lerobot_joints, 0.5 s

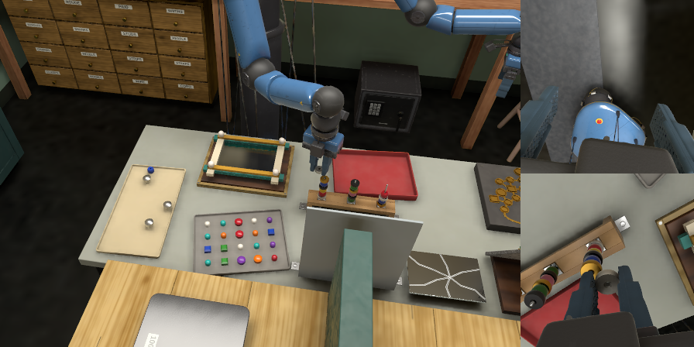R joints -2 17 98 -1 -113 62, 535 -217 168, 2 -1 -100, -87 -49 -2, 23. L joints 35 36 66 1 -102 0, 547 528 170, 0 0 -100, 57 -82 0, 94. Torso joints 826. Base. Camera 1187 -816 1078, -58 36 -73, 53 85 0
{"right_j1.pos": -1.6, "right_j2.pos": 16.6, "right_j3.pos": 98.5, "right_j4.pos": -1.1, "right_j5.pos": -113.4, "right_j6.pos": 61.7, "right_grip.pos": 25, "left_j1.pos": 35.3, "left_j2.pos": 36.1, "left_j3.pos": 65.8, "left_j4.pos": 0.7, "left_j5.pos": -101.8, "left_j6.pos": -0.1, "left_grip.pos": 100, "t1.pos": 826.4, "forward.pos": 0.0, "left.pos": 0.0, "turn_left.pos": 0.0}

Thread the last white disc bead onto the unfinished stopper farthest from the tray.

{"right_j1.pos": -10.8, "right_j2.pos": 32.5, "right_j3.pos": 72.9, "right_j4.pos": -0.5, "right_j5.pos": -105.3, "right_j6.pos": 68.2, "right_grip.pos": 15, "left_j1.pos": 35.3, "left_j2.pos": 36.1, "left_j3.pos": 65.7, "left_j4.pos": 0.8, "left_j5.pos": -101.8, "left_j6.pos": -0.1, "left_grip.pos": 100, "t1.pos": 826.4, "forward.pos": 0.0, "left.pos": 0.1, "turn_left.pos": 0.0}
